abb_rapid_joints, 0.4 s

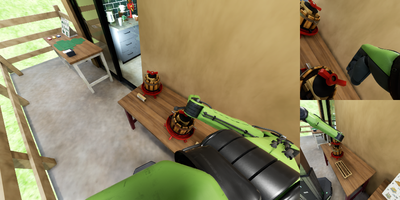R joints -24 58 134 -93 70, 353 -424 347, -1 -32 -95, 74 -64 21, 0, tips 21 44 81, 17 48 125, 6 44 74, -10 40 66. Torso joints 932. Base. Head -23 53. Camera 119 -30 899, 56 -24 -80, -39 -92 0
MoveAbsJ [-23.5,57.6,134.5,-93.4,70.5], vmax, fine, tool0;
g_MoveTo 0.0;
Set_thumb [21.2,44.2,80.5];
Set_index [17.2,48.1,124.6];
Set_middle [6.3,43.7,74.3];
Set_ring [-10.3,40.3,66.2];
Set_torso [931.7];
Set_base [0.0,0.0,0.0];
Set_head [-22.9,52.7];

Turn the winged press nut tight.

MoveAbsJ [-31.0,63.5,129.6,-82.2,93.3], vmax, fine, tool0;
Set_thumb [22.1,44.8,80.9];
Set_index [17.3,47.9,124.5];
Set_middle [6.6,43.8,74.7];
Set_ring [-10.4,40.3,66.1];
Set_base [-0.1,0.0,0.0];
